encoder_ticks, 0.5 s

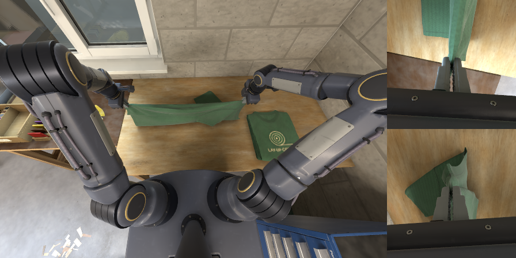R joints 36 35 36 98 -55 46 -63, 532 -301 990, 27 0 -96, -96 1 -27, 4. L joints -15 36 -42 96 15 36 -120, 529 334 991, 25 0 -97, -97 0 -25, 4. Torso joints 588. Base. Head -2 61. Camera 39 -3 1584, 48 -2 -88, -4 -100 0
2458,2447,2462,3165,1418,2570,1333,4,1874,2460,1574,3137,2224,2454,684,4,588,0,0,2048,2020,2741

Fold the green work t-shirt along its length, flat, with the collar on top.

2418,2470,2475,3055,1455,2665,1291,5,1867,2473,1570,3043,2211,2534,717,0,588,0,0,2048,2019,2741
